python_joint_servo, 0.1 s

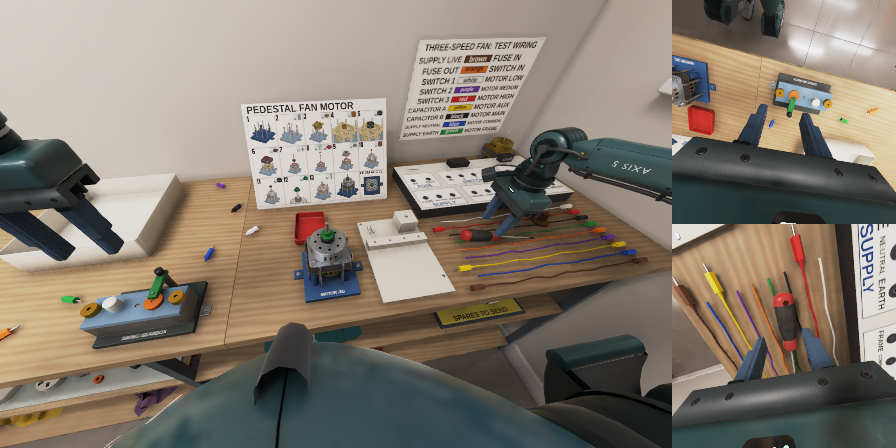R joints 104 76 -114 89 -84 77 -73, 442 -476 72, 4 5 -100, 99 -10 3, 50. L joints 144 63 -119 124 120 -94 56, 332 259 261, 0 0 -100, -1 100 0, 46. Torso joints 382. Base. Head -10 45. Camera 110 -14 472, 70 -12 -71, -17 -99 0
right.servo_j([1.820, 1.333, -1.993, 1.552, -1.468, 1.343, -1.278])
right.gripper.move(0.050)
left.servo_j([2.508, 1.099, -2.085, 2.164, 2.087, -1.641, 0.982])
left.gripper.move(0.046)
torso.move(0.382)
base.move(0.000, 0.000, 0.000)
head.move(-0.166, 0.785)

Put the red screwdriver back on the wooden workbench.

right.servo_j([1.896, 1.376, -1.931, 1.675, -1.470, 1.495, -1.484])
head.move(-0.165, 0.785)
